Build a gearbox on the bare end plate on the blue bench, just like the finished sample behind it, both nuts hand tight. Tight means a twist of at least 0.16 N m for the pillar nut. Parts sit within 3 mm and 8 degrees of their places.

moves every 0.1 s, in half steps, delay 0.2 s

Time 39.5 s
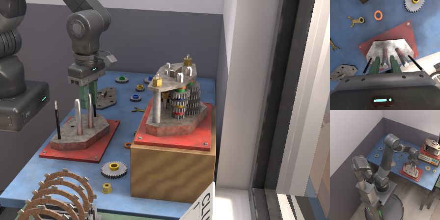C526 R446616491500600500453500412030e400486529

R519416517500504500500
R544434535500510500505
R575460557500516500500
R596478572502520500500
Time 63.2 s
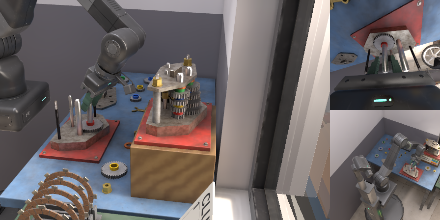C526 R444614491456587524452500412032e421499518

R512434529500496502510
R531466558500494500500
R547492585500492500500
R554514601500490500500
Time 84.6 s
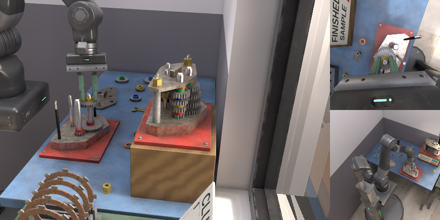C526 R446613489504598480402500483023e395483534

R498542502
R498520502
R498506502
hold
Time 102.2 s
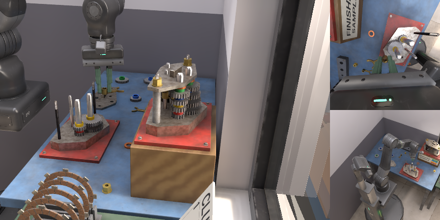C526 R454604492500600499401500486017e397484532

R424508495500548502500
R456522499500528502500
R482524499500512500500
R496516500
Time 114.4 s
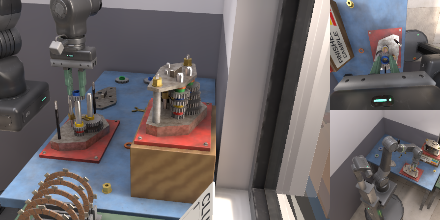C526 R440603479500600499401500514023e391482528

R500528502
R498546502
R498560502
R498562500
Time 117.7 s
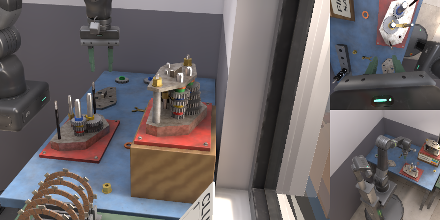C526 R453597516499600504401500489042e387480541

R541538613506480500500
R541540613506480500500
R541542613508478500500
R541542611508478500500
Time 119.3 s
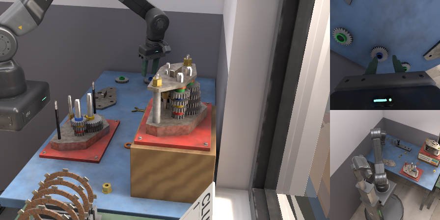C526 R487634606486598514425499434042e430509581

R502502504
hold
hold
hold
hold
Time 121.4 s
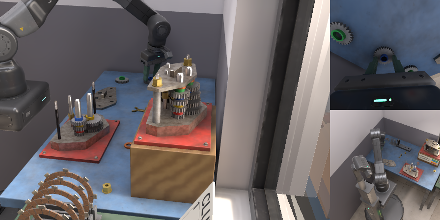C526 R488640609486598516426500433042e434515585

hold
hold
R498498500500500500474
hold
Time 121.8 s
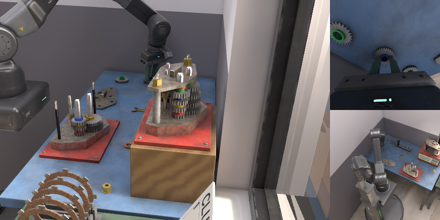C526 R488640609486598515426500433023e434515585

hold
R498498498
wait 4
R496484494
R495468486
R484448461
R474436434
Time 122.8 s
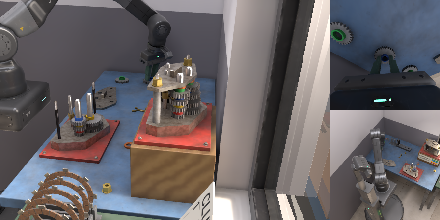C526 R488639609486598515426500433023e433514585

R465432410
R462436396
R461442389
R459446389
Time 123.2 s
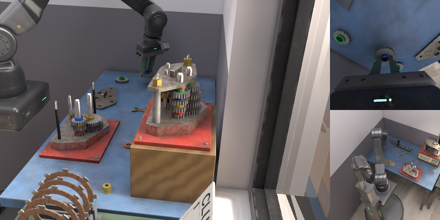C526 R483627597486598516425500433023e426504575

R459448387
R459450387
R457452385
R457454385
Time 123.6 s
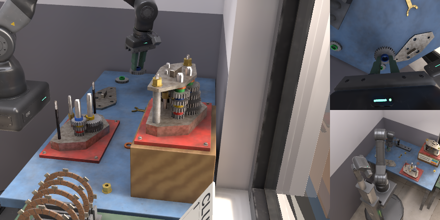C526 R475615573486598516425500433023e416493562

R457456383
R457460383
R457462383
R457464381498498500500
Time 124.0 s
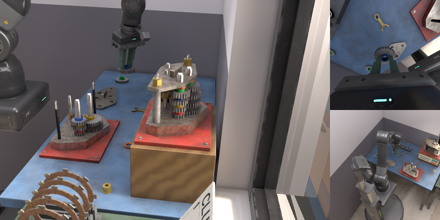C526 R466606549486598516425500433023e406487550

R457466381
R457472381
R457478379
R457486381
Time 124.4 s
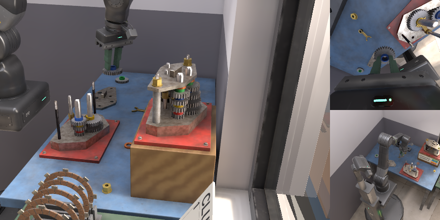C526 R457599524486598516426500433023e397483541

R461502391
R466518408
R479528443
R492528473
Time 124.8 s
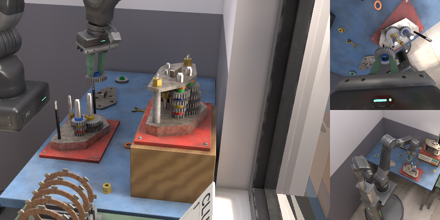C526 R448596499487598516426501433023e395483532

R496518494
R498504500500500500500
hold
hold
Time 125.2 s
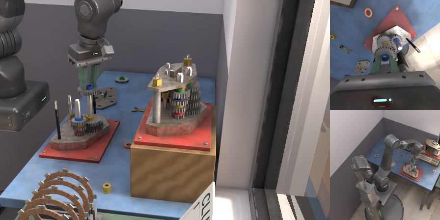C526 R445602491486598515426500433023e398485528

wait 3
R500498504
hold
hold
R498498502
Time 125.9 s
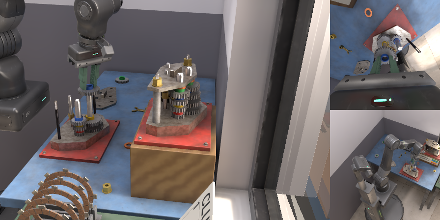C526 R445602491486598515426500433023e399485528

hold
R498500502
R498504502
R498510502
R498518502
R498526502
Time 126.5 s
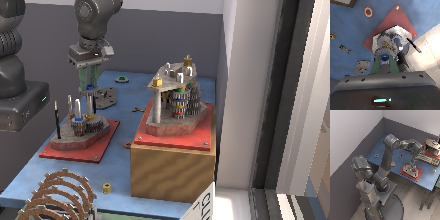C526 R445602491486598515426500433023e399485528

R496544500
R496560500
R498562500
R498552502
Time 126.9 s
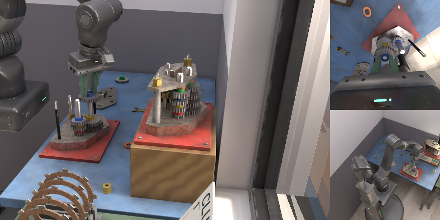C526 R445609491486598515426500433023e403487526

R498534502
R498516502
R498504502
hold
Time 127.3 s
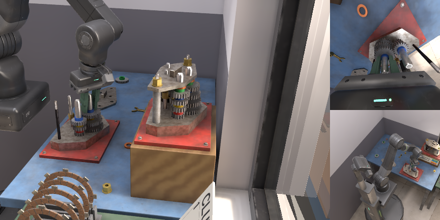C526 R445621491486598516426500433023e410491522

hold
R498500502500500500510
R498500502500500500509
hold
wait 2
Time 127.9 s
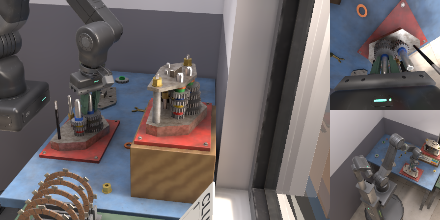C526 R445621491486598515426500433023e410492522

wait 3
R498486500
R498468500
R500440502
R500418502
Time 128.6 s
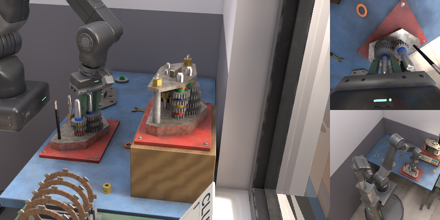C526 R445621491486598515426500433032e410491522

R498416504
R504430506500498500500
R519460523498492498500
R538490540496486496504
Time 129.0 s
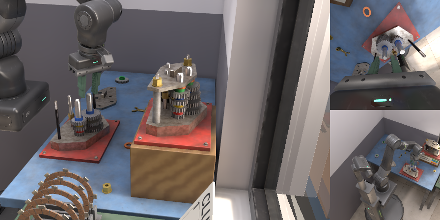C526 R445606491486598515426500433032e400486527

R554520559494482496500
R566542572494478494500
R569554576494474492500
R571560576495474490500
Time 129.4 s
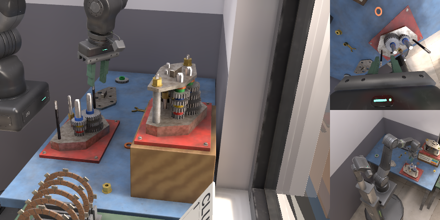C526 R452602499487599511432500426034e401485532

R569564576495476490500
R568566574495476490500
R568568572495476490500
R566570570497478490500
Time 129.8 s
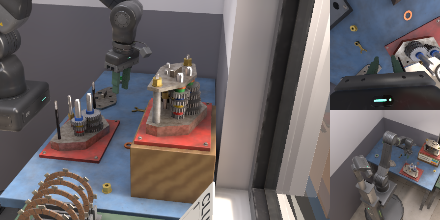C526 R468615515491600505447500415036e413490538

R560568566498480492500
R551560555498482492500
R536544538498486494500
R519528521498492496500
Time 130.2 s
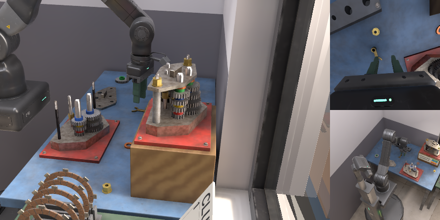C526 R482630530497600501462500408036e427499546

R507514508500496496500
hold
hold
hold
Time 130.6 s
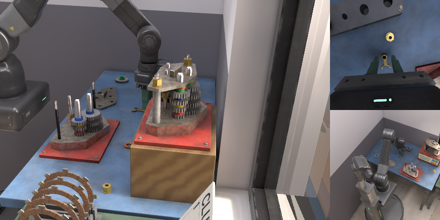C526 R487637536500600499469499405036e433504550

hold
hold
hold
R498498498
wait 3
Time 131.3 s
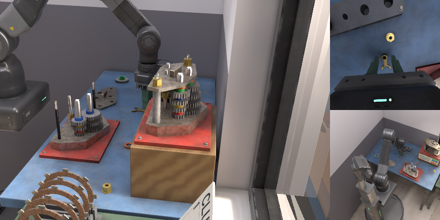C526 R487637536500600500469500405036e433504550

R498508502500496500500
R498516504500494500500
R500518502
R498516500500498500500
R498512500
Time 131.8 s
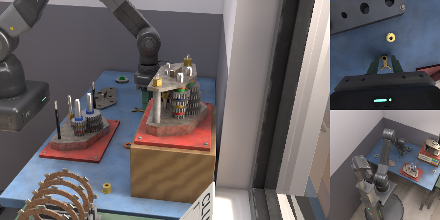C526 R487639536500600500471500404036e434505550

hold
hold
R498498500500500500464
hold
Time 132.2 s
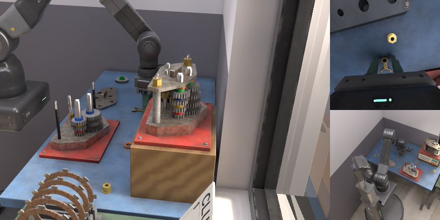C526 R488641536500600500472500404036e436507550

hold
hold
hold
hold
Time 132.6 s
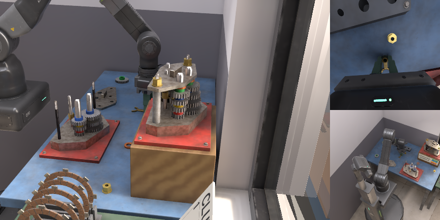C526 R487641536500600500472500404017e436507550

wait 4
R498486498
R496468494500494500500
R491444475500478500500
R483426455500460500500
R470418434500440500500
R459422421500422500500
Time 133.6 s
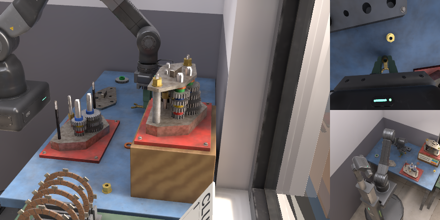C526 R487635534500600500479500402017e432503549

R451430417500414500500
R447436423498412500500
R440444428498410502500
R434450434498410502500
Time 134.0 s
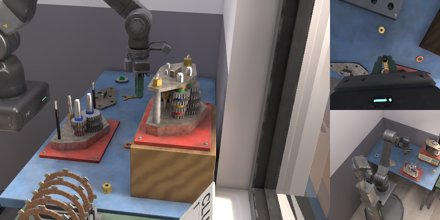C526 R479619518501600501531500405017e418493541

R430454440500410500500
R425458445500410500500
R421462451498410502500
R418466457498410502500
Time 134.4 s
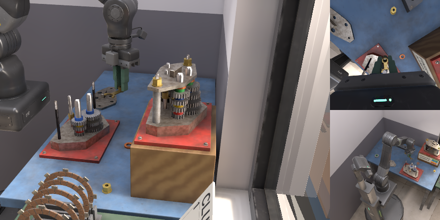C526 R466608504501600500583500445017e405487535

R414472463498410500500
R410480468500412500500
R411492479500418500500
R423504485498430502500
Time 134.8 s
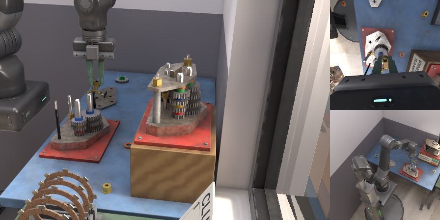C526 R448601494501600500600499508017e391482535

R448516493498456502500
R476522499500478500500
R492516502
hold
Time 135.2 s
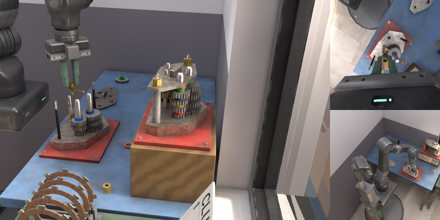C526 R433601491500600500584500554017e382479536

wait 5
R500500502
hold
R500500502
hold
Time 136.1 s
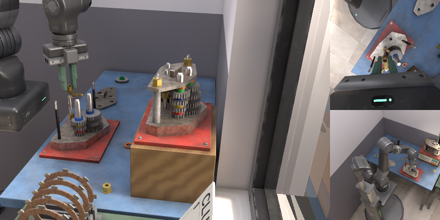C526 R432603491501600500582500557017e383480535

hold
R498508500
R498516500500498500500
R498518500
R498520502
R498532502
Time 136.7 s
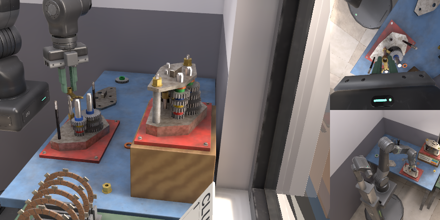C526 R432606491500600500582500557017e384480534

R500542500
R500542500
R500536502
R500528502
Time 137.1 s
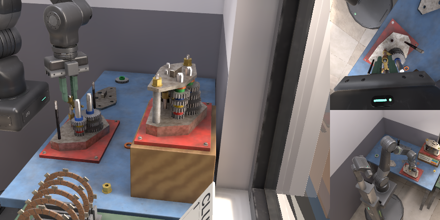C526 R432613491500600500582500557017e389482531

R500522500
R498516500
R498512502
hold
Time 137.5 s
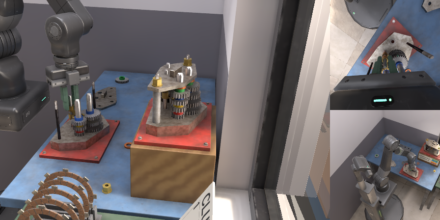C526 R432619491500600500582500557017e395484528

hold
hold
R500500500500502500511
hold
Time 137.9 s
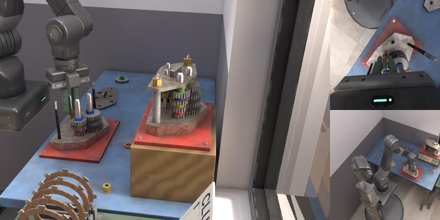C526 R432620491500600500582500557017e397484528

hold
hold
hold
R498498502
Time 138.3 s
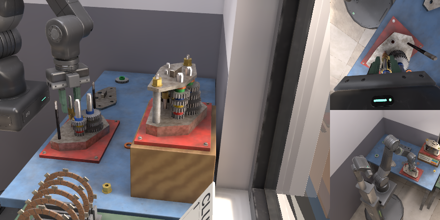C526 R432620491500600500582500557028e397485528

hold
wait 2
R498484502
R498464502498500502500
R500436500
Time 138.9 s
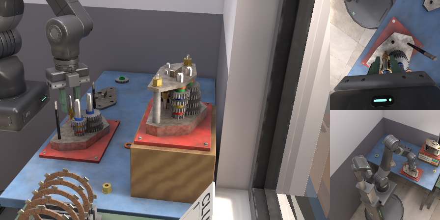C526 R432620491500600500582500557028e396484528

R500414502500500500500
R501414510
R504432526500502500514
R514460563500508500500
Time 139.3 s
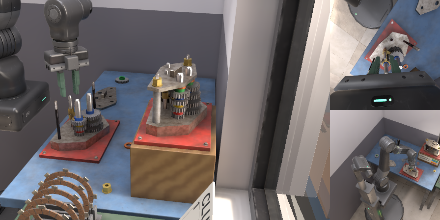C526 R432605491500600499582500557028e386481533

R522484598500512500500
R527506616502514500500
R529520622502516500500
R529530624502516500500
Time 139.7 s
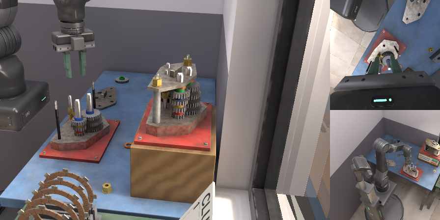C526 R435598506500600499586500552041e376478541

R526534626502516500500
R527538624502516498500
R527542622502516498500
R527544622502516500500
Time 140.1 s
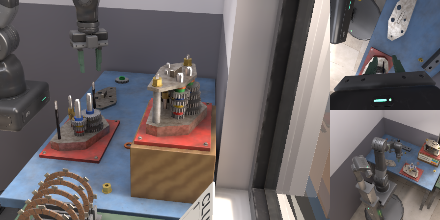C526 R441605532500600499591501541042e379478546

R527544620502516500500
R527546620502516498500
R527548620502516498500
R527550620502514500500
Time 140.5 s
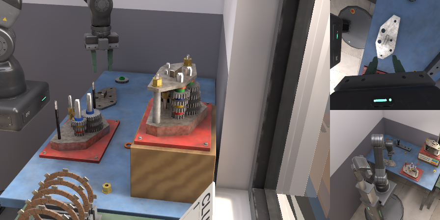C526 R447614558500600499595500530042e390481555

R527550618502514500500
R527552618502516500500
R527552616502516498500
R526552608502514498500
